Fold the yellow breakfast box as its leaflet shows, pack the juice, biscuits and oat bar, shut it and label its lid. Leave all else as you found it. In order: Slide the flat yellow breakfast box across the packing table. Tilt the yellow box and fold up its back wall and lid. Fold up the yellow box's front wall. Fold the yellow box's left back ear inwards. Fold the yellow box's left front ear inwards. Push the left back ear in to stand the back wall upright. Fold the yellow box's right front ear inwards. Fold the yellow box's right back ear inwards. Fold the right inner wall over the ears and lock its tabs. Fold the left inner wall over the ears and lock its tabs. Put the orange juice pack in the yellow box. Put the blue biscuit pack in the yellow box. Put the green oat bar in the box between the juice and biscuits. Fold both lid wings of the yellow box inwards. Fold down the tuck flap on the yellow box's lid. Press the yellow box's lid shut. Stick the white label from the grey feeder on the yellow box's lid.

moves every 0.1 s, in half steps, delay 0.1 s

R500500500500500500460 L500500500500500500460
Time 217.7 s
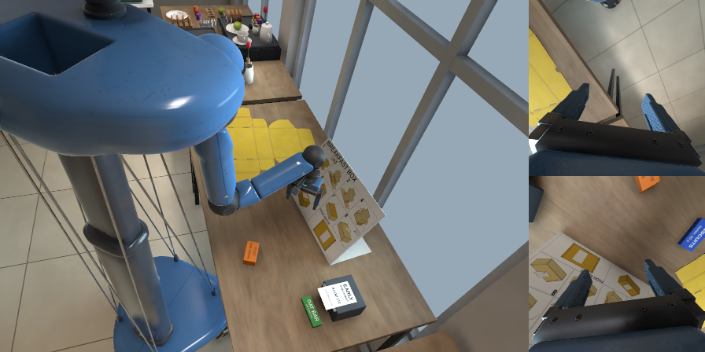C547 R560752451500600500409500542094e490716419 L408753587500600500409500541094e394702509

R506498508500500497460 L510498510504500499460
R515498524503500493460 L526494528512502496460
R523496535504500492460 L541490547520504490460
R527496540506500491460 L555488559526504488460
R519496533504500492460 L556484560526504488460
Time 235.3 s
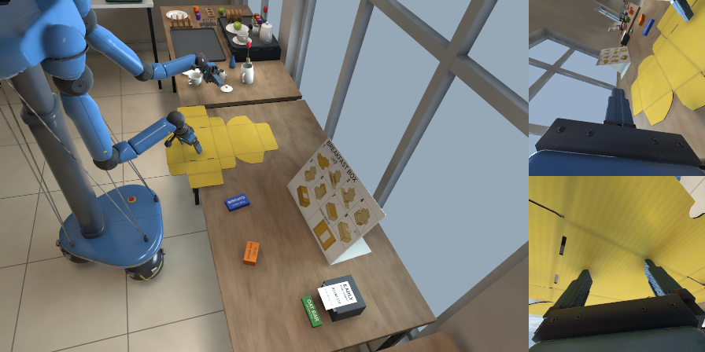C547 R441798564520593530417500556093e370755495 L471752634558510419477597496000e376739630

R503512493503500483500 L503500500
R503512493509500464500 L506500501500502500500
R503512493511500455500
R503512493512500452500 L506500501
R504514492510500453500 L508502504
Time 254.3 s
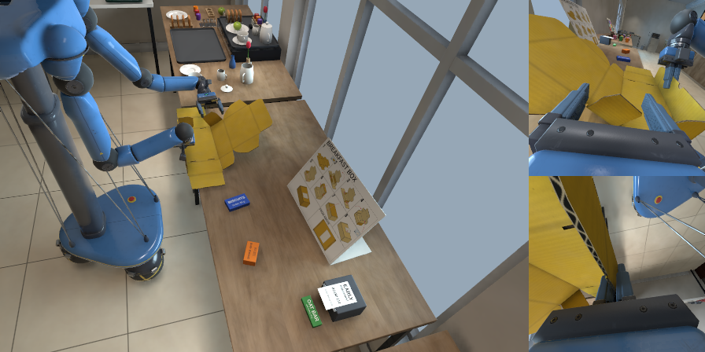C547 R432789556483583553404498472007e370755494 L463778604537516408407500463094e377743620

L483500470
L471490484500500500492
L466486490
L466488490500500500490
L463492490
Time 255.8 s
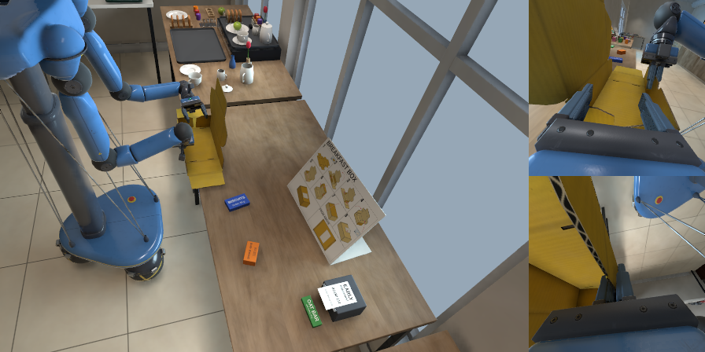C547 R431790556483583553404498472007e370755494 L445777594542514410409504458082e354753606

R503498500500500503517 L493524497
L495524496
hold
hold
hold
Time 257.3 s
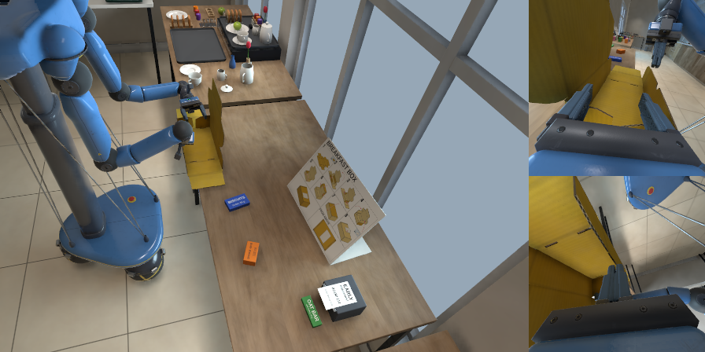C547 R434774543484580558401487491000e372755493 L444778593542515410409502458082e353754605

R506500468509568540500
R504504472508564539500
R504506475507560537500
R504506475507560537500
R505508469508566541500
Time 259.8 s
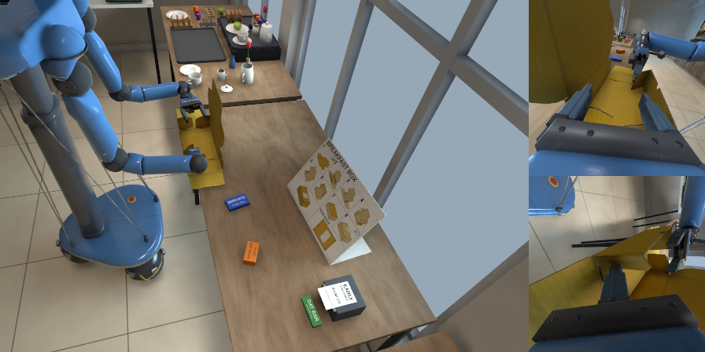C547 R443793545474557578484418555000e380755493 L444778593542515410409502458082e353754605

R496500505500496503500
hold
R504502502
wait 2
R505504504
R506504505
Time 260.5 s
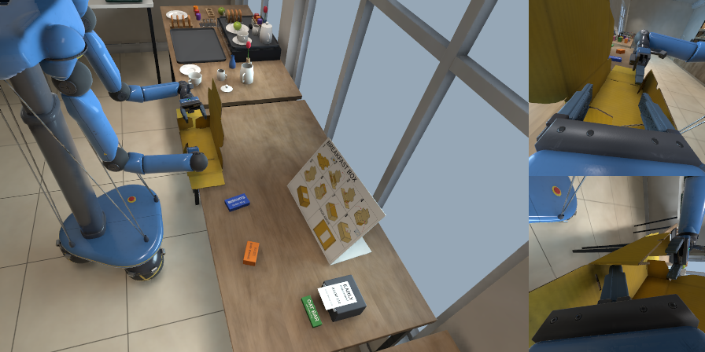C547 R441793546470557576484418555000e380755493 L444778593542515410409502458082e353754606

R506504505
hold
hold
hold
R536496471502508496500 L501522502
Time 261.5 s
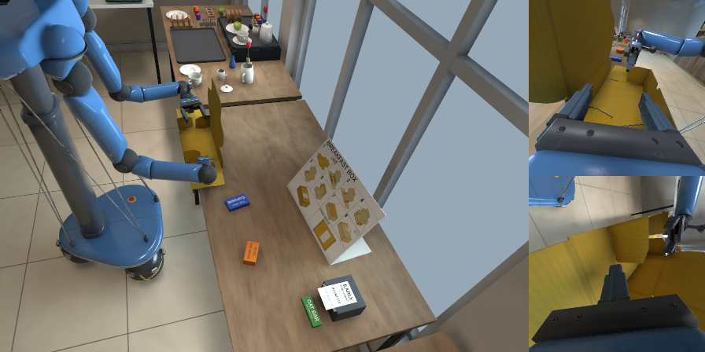C547 R459790530479554582485416552000e391752490 L444778593542515410409502458082e353754605

R595500461501524484500
R601504476500530480500
R600510501499528481500
R592516527498520487500
R561520560498510494500
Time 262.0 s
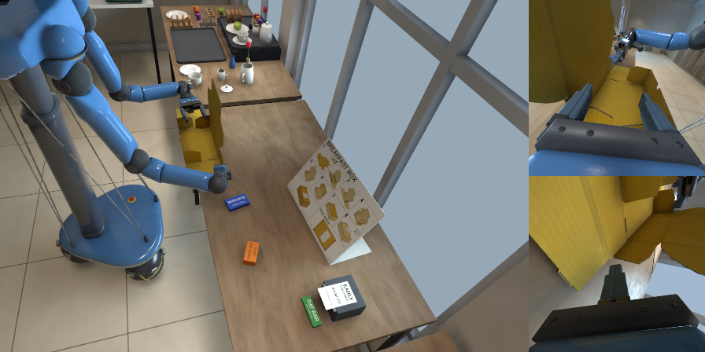C547 R485791523505554584484417554000e403748486 L444778593542515410409502458082e353754605

R526518577498506497500
R488512548
R456506507500502500500
R444502491503500500500
R442502495
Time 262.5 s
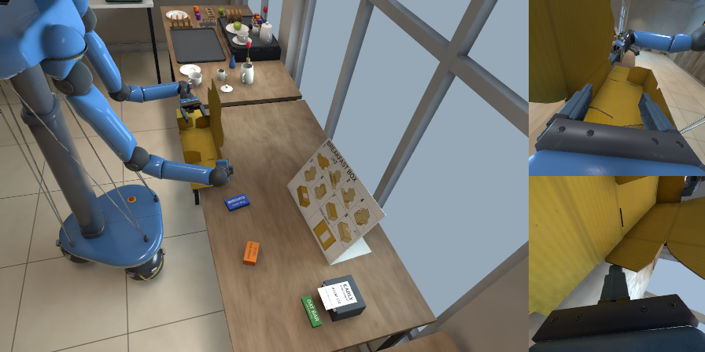C547 R484793532510554583485418555000e402748489 L444778593542515410409502458082e353754605

R444502504501500502500
R447502516502502503500
R454504531504506512500
R463504544505512521500
R476502555506520525500
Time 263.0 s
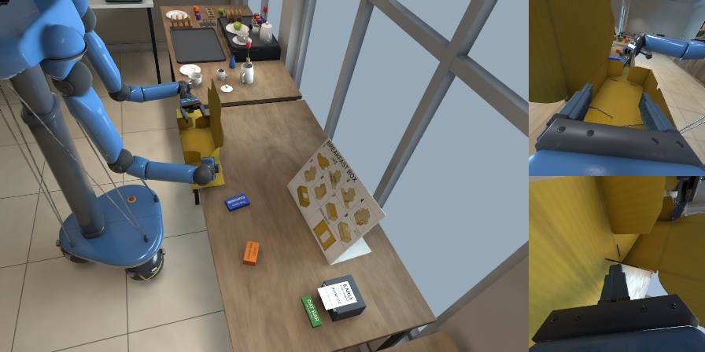C547 R469793536510552585492416553000e385754491 L444778593542515410409502458082e353754605

R486502559506526528500
R500502557506530528500
R512502553506532525500
R520502547505528514500
R522504541504520502500
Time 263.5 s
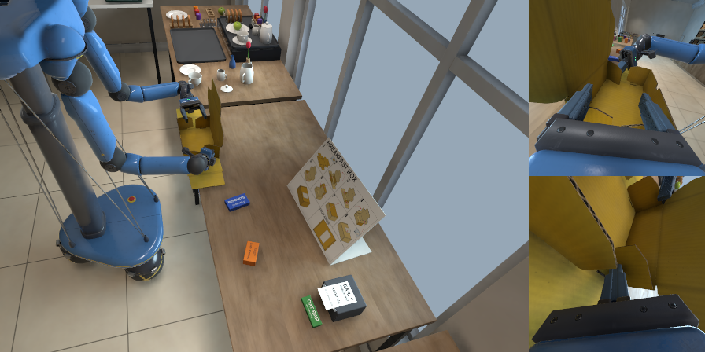C547 R468793552522551583527415545000e376755493 L444778593542515410409502458083e353754605

R516502525503510498500
R505502504
R493496460498490501500
R486492419497480500500
R485490405495466486500
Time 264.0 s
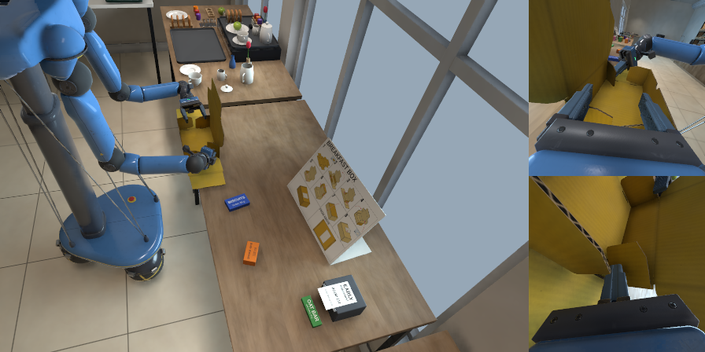C547 R467792548522550584526414544000e376755493 L444778593542515410409502458082e353754605

R483490406493452473500
R480492408494452468500
R474496410498464470500
R461504412502490476500
R445510414508512484500
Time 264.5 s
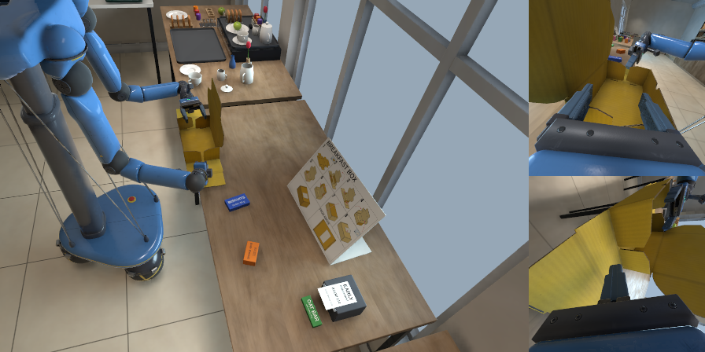C547 R461790522506550586488414550000e381754489 L444778593542515410409502458082e353754605

R436516415513518491500
R435522421516516495500
R441540436518512497500
R456556453516508501500
R484566477511504502500
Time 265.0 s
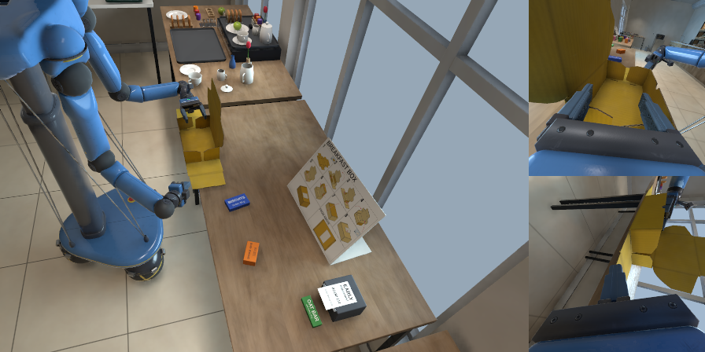C547 R443797501522537590488409540000e367756492 L444778593542515410409502458082e353754605

R514566499508504501500
R539544516506504501500
R548520525502504499500
R536506519500504500500
R520502510
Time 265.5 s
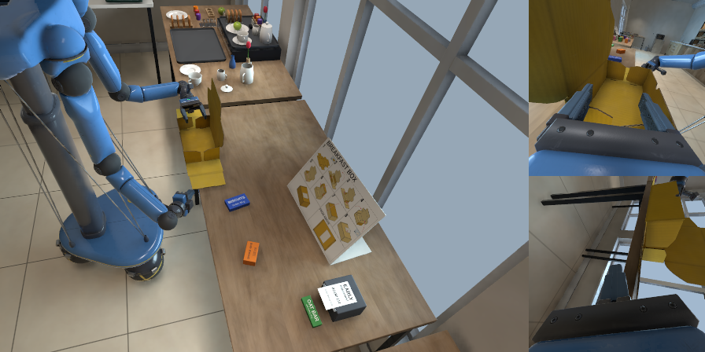C547 R450808503526530592490406534000e374755487 L444778593542515410409502458082e353754605

hold
hold
hold
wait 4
R505472504 L504522502501500504506
R509444506499502498500
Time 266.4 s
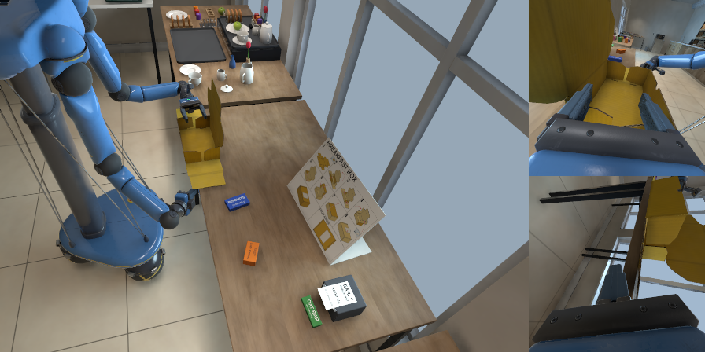C547 R451808503526530592490406534000e374755487 L444778593542515410409502458082e353754605

R508432511497500500500 L504522502
R506428518 L504524502
R502428526498498501500
R497428534497496500500
R497428544497496500500
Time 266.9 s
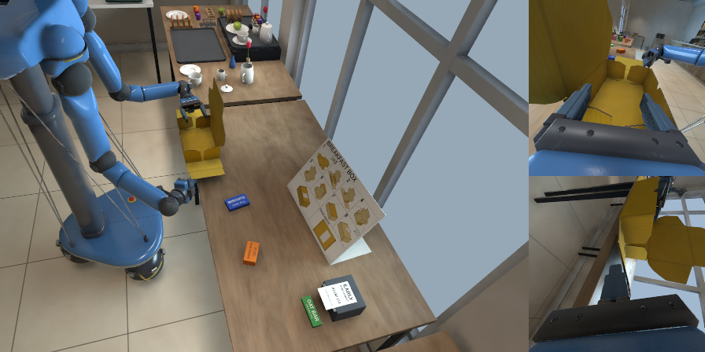C547 R451789507526532591490407536000e368756491 L444778593542515411409502458087e353754606

R497442547498496501500
R509492516501496502500
R526542481504494505500
R540558471505492506500
R548550478504488505500
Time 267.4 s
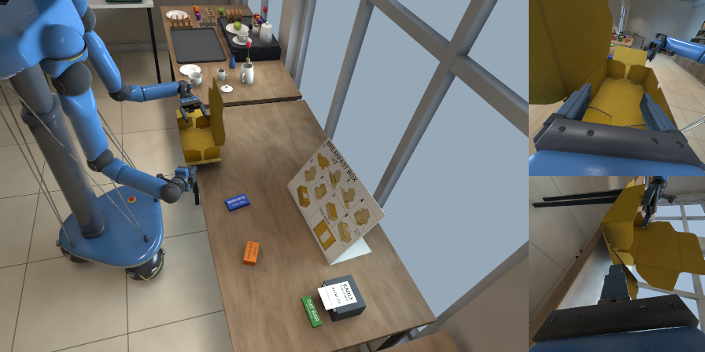C547 R452782512521534592489407536000e368756491 L444778593542515411409502458087e353754606

R561532495500482507500
R568514515500478510535
R547490535498478511500
R521472549496478508540
R499466560496480508540
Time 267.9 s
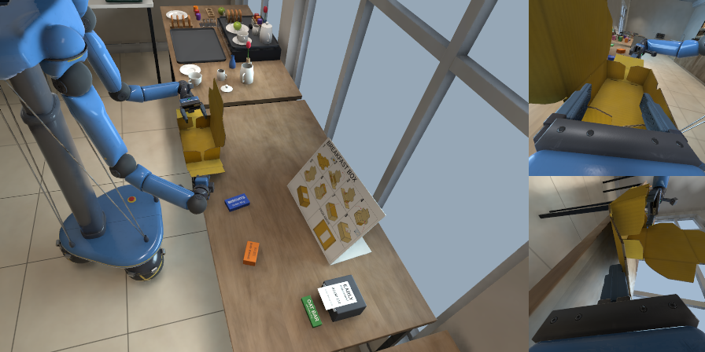C547 R466788512502532595490406532000e391752483 L444778593542515411409503458086e353754606

R489468567496480508540
R484478573497482507540
R484484576499484506528
R482490575496488505500
R485492571495490504500
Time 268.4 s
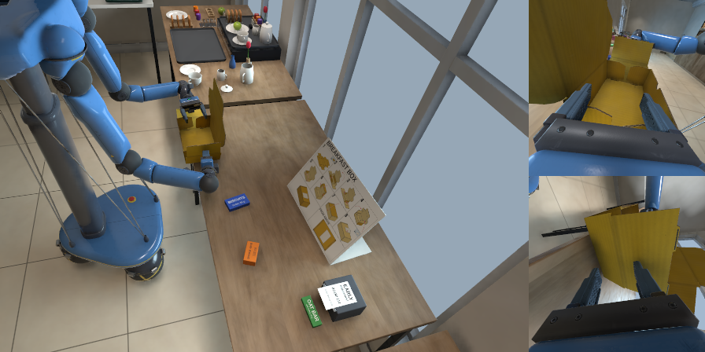C547 R462780530483534592490406533063e394751488 L444778593542515411409503458087e353754606

R486496559495490504500
R490498547497490502500
R495500531498494501500
R500504517498498501500
hold
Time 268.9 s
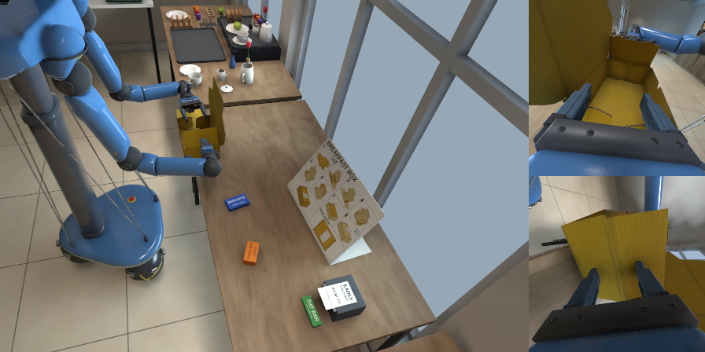C547 R458778544474537589489407535064e394751492 L444778594542515411409503458087e353754606

hold
hold
R503508510481500487496
R501512514462500475491
R501512514454502471500
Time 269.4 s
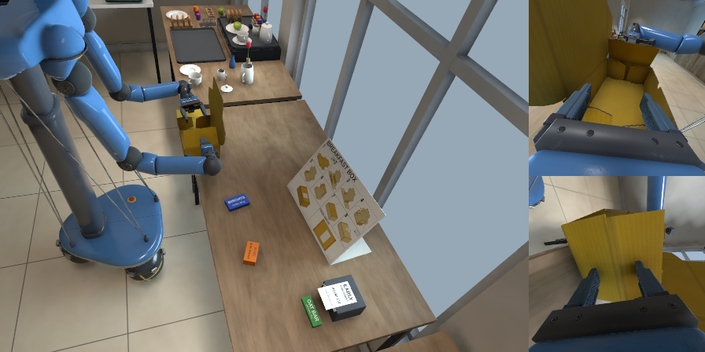C547 R458778545475543587485410541064e393751493 L444778593542515410409503458087e353754606

R502514513453506470492
R504516512455508469500
R505518511455508469496
R507518507456510470500
R509518509456510470496
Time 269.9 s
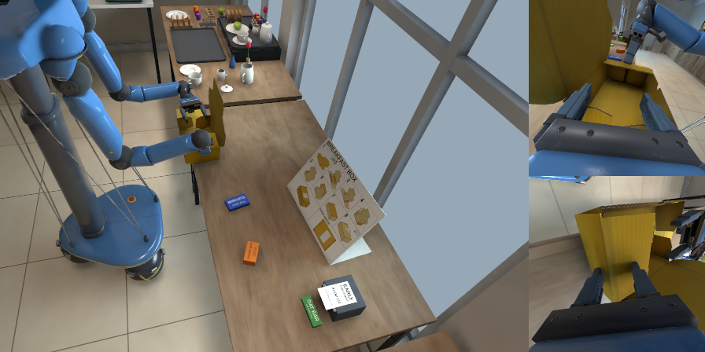C547 R458781547497580560467442575049e384754496 L444778593542515410409502458087e353753606

R509518506456512470500
R511520505459514471497
R513526501458514473500
R513532498462514478500
R512538493475510486500
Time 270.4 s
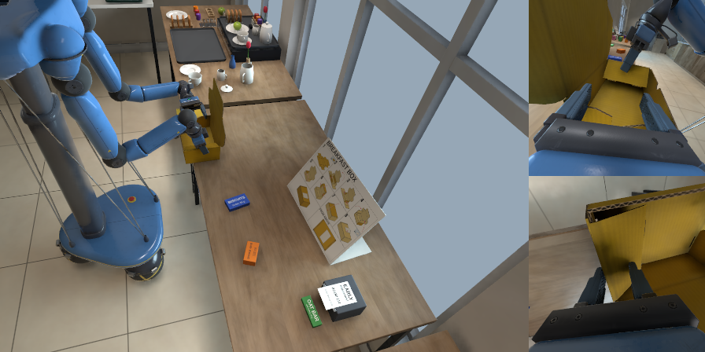C547 R459785548528594519468491594043e377755499 L444778593542515411409503458086e353754606

R513544491488504494503
R517550493498500497500
R522548496501500494460
R519528496501500494460
R511506495499500498460
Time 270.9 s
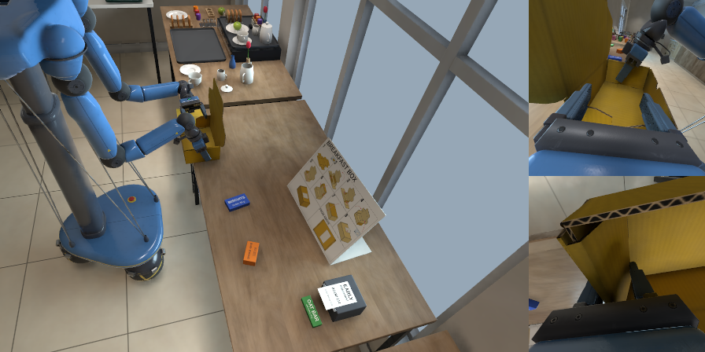C547 R462795547535593511471500596046e376755498 L444778593542515411409503458086e353754606

R506496495500500500460
R506496495500500500460
R507498493498500501465
R507498493
R504498499
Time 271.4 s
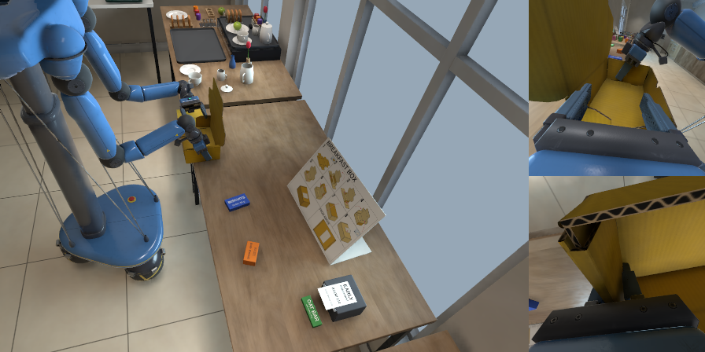C547 R463795545535593513471498596017e376755498 L444778594542515411409503458087e353754606

R504498502496500498500
R504498505
hold
hold
hold
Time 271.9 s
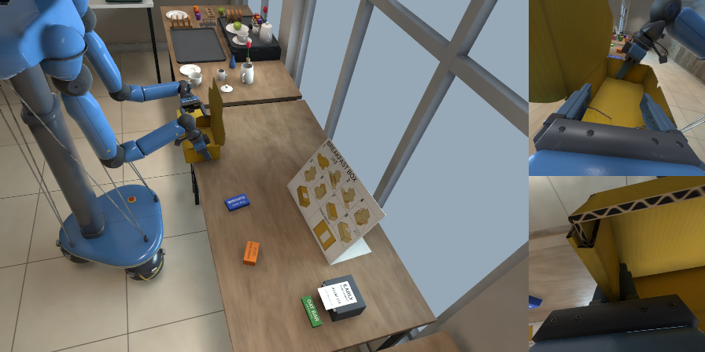C547 R463794545536593510471500596014e376755498 L444778594542515411409503458087e353754606

hold
R504510505501500502507
R502518506
R502522506
R502522506
R501530504
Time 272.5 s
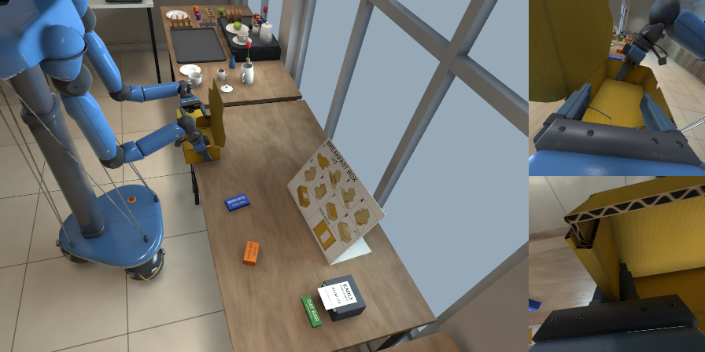C547 R463796545536593511471500596014e376755498 L444778593542515411409502458087e353753606

R501536504
R502536506
R502534506500498500507
hold
hold
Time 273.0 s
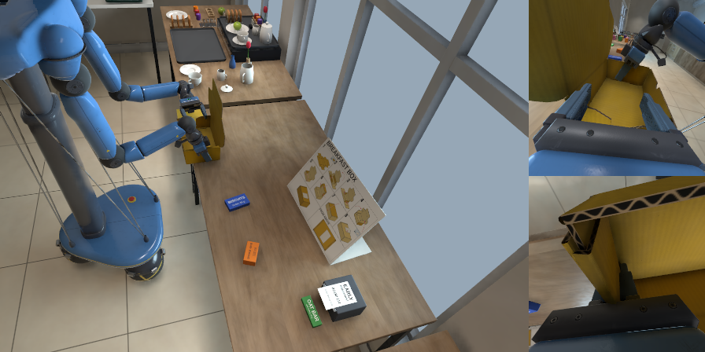C547 R463797545535593511471500596014e376755498 L444778593542515411409502458087e353753606

R517516510500500497515
R528504514
R528502514
hold
R508506504499500498500
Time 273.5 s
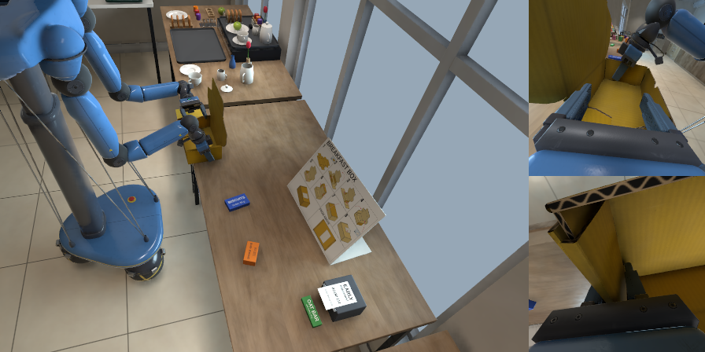C547 R466796546535593512471499596030e379755499 L444778593542515411410502457087e353754606

R504504502499500498470
R505502504
R505500504500500500500
R504498499
R504498499
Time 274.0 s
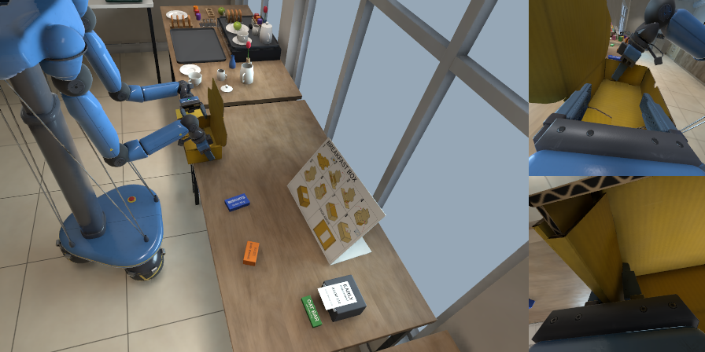C547 R467795546536593512471499596017e379754499 L444778593542515411409502458087e353754606

R504498502
R502498503
R504496505
R504496505
hold
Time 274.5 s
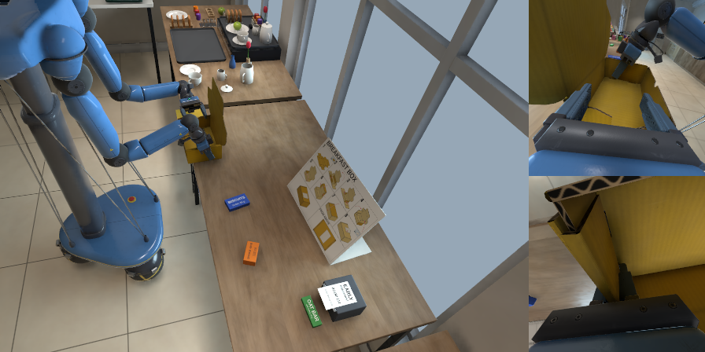C547 R467794546536593510470501595013e379754500 L444778594542515410409502458087e353754606

hold
hold
R500508503503502500507
R498516501
R498522501
R501522502
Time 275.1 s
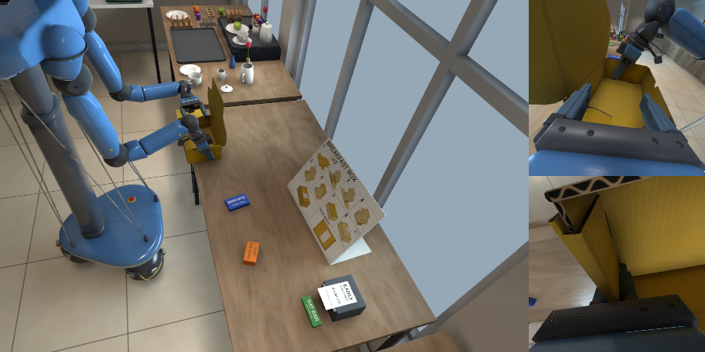C547 R466796546536593511470500596013e378754499 L444778593542515410409502458087e353753606

R500532503
R500540500500500500507
R500538500
hold
R501536502
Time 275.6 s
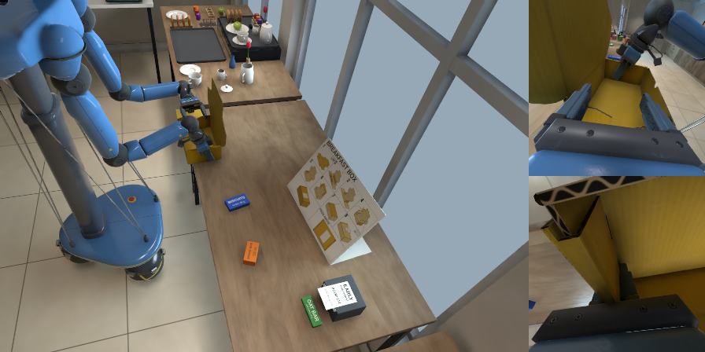C547 R466797546535593511471500596014e379754499 L444778593542515410409502458086e353753606

hold
R502532503502502499490 L502518503500500503460
R508520504 L496496515506500495460
R514508505 L488476531517502483460
R514504505500500497500 L472474550533502464460
L455488560545502450460
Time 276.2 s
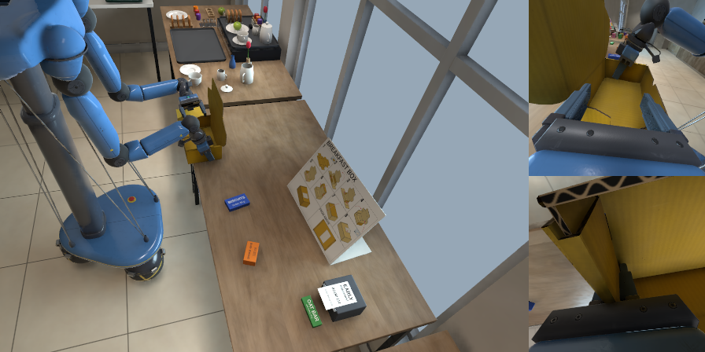C547 R467797546534593511471499596014e379755500 L442775597542519411409510459086e352754606

R499504498 L444498558549504445460
R496504495 L441508555550504446460
R495504494500502497500 L442528552550508446460
R494506495 L438546547548512448460
R494506495 L436552544547512446463
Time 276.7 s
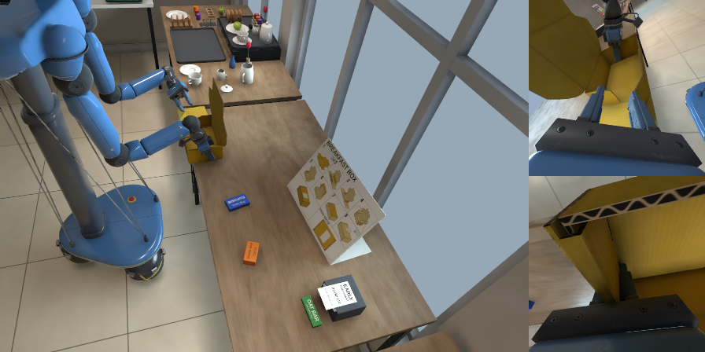C547 R467797546535593511471500596013e379754499 L428776613553533422429567480037e342755601

R494506495 L435554543549512445500
R494506495500502497500 L435554543550512446500
R494506495 L436556541548512448500
L446564534540510456500
R499506498 L461572528529506464500
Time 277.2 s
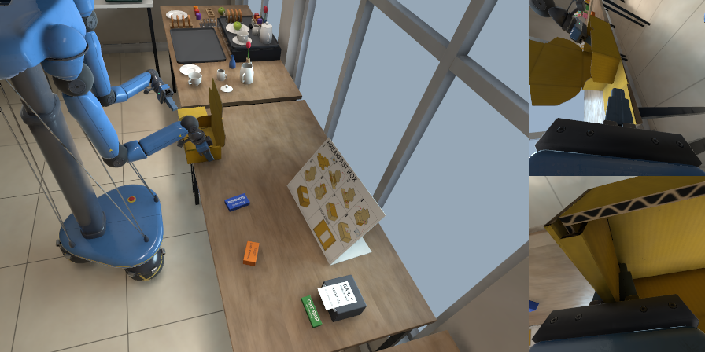C547 R466797545535593510473500596013e377755499 L410790625563536431473593524000e337756596

L488574521515500479500
L514566512501496492500
L541544509498496497500
L557516508499494498500
L541480505500494500500
